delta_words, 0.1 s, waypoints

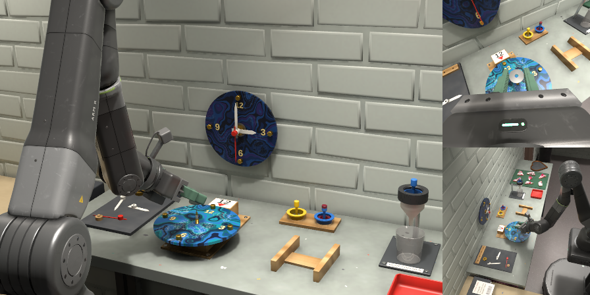R -77 537 1224, 66 58 48, 58 0 -81, 32. Base. Camera 649, -1 33 94, 100 4 0

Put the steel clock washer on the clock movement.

R left 2 down 17 near 1 ccw 1 close 3 B500500500
